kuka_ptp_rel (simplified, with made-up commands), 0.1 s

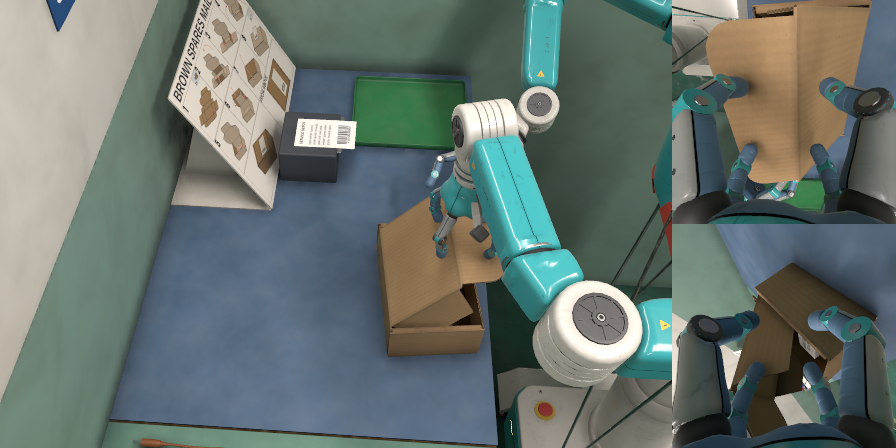R joints 87 62 -109 129 -12 -41 3, 474 -115 884, 68 58 -46, -72 65 -25, 60, tips 0 -37 123, 36 0 123, 0 36 123, -36 0 123. L joints 92 28 -63 85 92 -100 -57, 464 35 971, -1 0 -100, 67 74 -1, 82, tips 0 48 123, 48 0 123, 0 -48 123, -47 0 123. Torso joints 382. Base. Camera 603 736 1821, 5 -64 -77, -100 -7 0

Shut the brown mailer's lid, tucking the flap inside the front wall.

R: PTP_REL {A1 -0.92, A2 -0.71, A3 -0.22, A4 -0.70, A5 -1.17, A6 -0.26, A7 0.53}
L: PTP_REL {A1 -0.29, A2 0.02, A3 -0.12, A4 0.14, A5 -0.17, A6 0.21, A7 0.00}
L: GRIP(81.7)
SET_torso({t1 1.9})
